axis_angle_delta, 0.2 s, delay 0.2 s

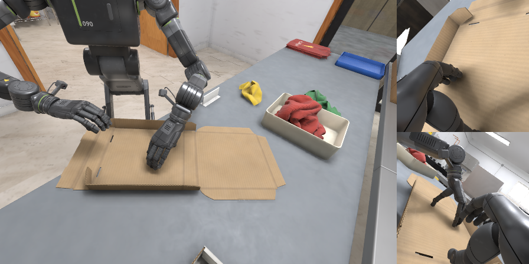R 439 13 83, 24 60 -77, 28 71 64, 57, tips 15 11 124, 21 83 125, 4 83 125, -12 84 121, -28 85 109. L 518 210 15, 3 0 -100, -65 76 -2, 96, tips 15 9 122, 21 -106 124, 4 -107 125, -13 -107 122, -28 -103 103. Base. Camera 933 202 526, -69 21 -69, 19 98 11

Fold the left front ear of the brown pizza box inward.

right position: -8.8 0.7 0.6; rotation: 0.05 0.05 1.00 6.6; gripper: 5.7; thumb: 0.0 0.0 0.0; index: 0.0 0.0 0.0; middle: 0.0 0.0 0.0; ring: 0.0 -0.1 0.0; little: 0.0 0.1 0.0
left position: -0.5 0.0 -1.9; rotation: 0.17 0.97 0.16 1.4; thumb: 0.4 -0.1 0.1; index: 0.0 -0.1 0.0; middle: -0.1 -0.2 0.1; ring: 0.0 0.0 0.0; little: 0.0 -0.2 0.0
base: 0.0 0.0 0.0
